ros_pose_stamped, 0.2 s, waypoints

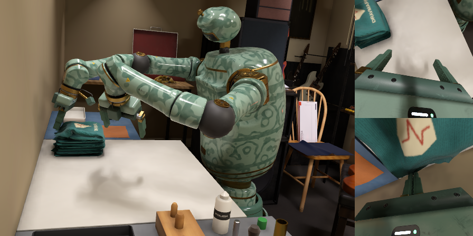R 715 -21 78, 31 1 -95, 16 98 6, 2. L 499 231 149, -21 -49 -85, -85 52 -9, 110. Base. Camera 596 1248 443, -24 -94 -24, -97 22 9
right_pose: {position: {x: 0.7148, y: -0.0212, z: 0.0778}, orientation: {x: 0.085, y: 0.984, z: 0.018, w: 0.154}}
right_gripper: {position: 0.0020}
left_pose: {position: {x: 0.4986, y: 0.2309, z: 0.1493}, orientation: {x: 0.458, y: -0.845, z: 0.172, w: 0.218}}
left_gripper: {position: 0.1100}
base: {forward: 0.0000, left: 0.0000, turn_left: 0.000}

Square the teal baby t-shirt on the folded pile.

right_pose: {position: {x: 0.7174, y: -0.0209, z: 0.0770}, orientation: {x: 0.085, y: 0.983, z: 0.020, w: 0.164}}
right_gripper: {position: 0.0060}
left_pose: {position: {x: 0.4989, y: 0.2314, z: 0.1492}, orientation: {x: 0.458, y: -0.845, z: 0.172, w: 0.218}}
base: {forward: 0.0001, left: -0.0002, turn_left: -0.001}
